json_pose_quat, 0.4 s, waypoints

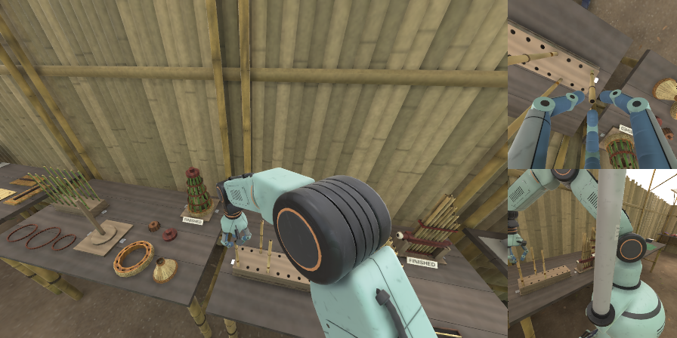R 430 370 261, 0 1 -100, 5 100 1, 28, tips 0 -22 147, 19 11 147, -19 11 147. Base. Head 11 34. Camera 57 227 854, 82 16 -56, 19 -98 0
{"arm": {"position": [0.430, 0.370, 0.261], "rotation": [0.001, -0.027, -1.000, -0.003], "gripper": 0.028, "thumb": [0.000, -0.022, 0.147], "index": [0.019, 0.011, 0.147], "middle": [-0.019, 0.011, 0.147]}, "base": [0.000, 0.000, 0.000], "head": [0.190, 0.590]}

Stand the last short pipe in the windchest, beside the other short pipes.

{"arm": {"position": [0.431, 0.370, 0.249], "gripper": 0.011, "thumb": [0.000, -0.014, 0.147], "index": [0.011, 0.006, 0.147], "middle": [-0.011, 0.006, 0.147]}}
